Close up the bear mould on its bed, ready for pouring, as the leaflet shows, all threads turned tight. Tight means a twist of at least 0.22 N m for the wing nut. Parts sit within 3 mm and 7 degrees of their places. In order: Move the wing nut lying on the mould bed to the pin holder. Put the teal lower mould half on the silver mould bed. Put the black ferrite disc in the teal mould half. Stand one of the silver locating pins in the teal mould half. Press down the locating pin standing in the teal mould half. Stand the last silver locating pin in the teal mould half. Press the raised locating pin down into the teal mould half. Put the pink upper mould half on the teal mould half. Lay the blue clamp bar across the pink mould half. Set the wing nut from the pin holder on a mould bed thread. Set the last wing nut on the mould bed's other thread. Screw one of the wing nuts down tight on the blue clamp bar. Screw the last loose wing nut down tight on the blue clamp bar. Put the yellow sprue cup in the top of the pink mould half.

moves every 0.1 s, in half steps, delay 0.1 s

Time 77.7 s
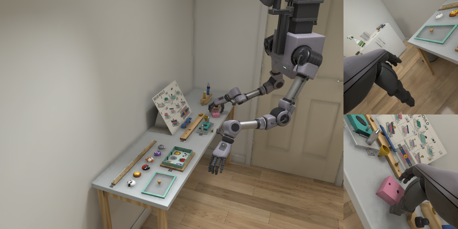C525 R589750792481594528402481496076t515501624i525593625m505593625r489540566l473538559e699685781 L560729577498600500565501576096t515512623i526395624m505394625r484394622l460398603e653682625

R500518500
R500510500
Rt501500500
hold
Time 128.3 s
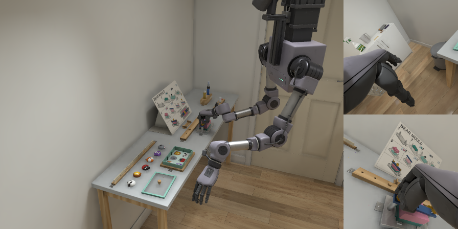C525 R551740720469594515423466553000t521544580i520547624m505544574r489540567l473538560e666691702 L535729523498600500565501576096t515512623i526395624m505394625r484394622l460398603e629682571

R524500521
R533500513
R536500506i500502500
R532502495i500497499
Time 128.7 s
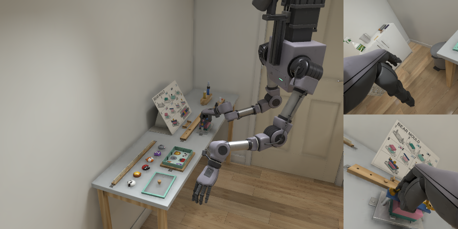C525 R556739724469594515423466553000t521544580i521553627m505544574r489540567l473538560e670690706 L535729523498600500565501576096t515512623i526395624m505394625r484394622l460398603e629682571

R525500484i500494498
R516500477
R503502474i499490497
R488502473i499493497
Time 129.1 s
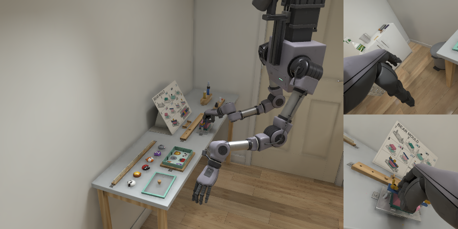C525 R561739721469594516423466553000t521544580i521553626m505544574r489540567l473538560e675689704 L535730524499600500565501576096t515512623i526395624m505394625r484394622l460398603e629682571

R474502472i499494497
R466500481i500497499
R464498494i500501501
R468500505
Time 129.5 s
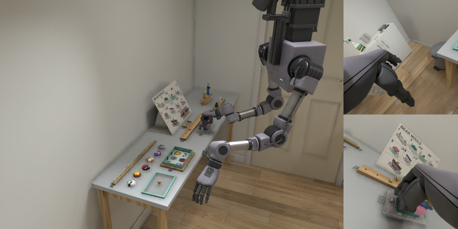C525 R556740717469594515423466553000t521544580i520543623m505544574r489540567l473538560e671690700 L535730523499600500565501576096t515512623i526395624m505394625r484394622l460398603e629682571

R473498515i500502501
R484498520i500503501
R497498520i500504501
R505500519i501507502
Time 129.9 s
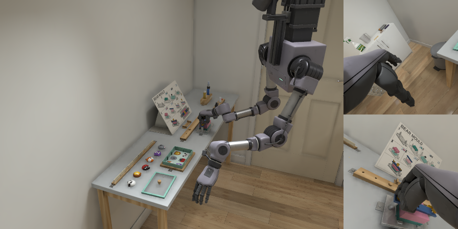C525 R551739720469594515423466553000t521544580i520542622m505544574r489540567l473538560e666691702 L535729523498600500565501576096t515512623i526395624m505394625r484394622l460398603e629682571

R508500519
R511500519i501506502
R512500514i501506502
R513500513i500499500
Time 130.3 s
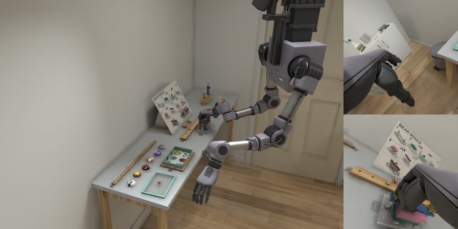C525 R553739722469594515423466553000t521544580i520547624m505544574r489540567l473538560e667691705 L535729523498600500565501576096t515512623i526395624m505394625r484394622l460398603e629682571

R513500513i500497499
R510500513i500494498
Ri499493497
Ri499492497
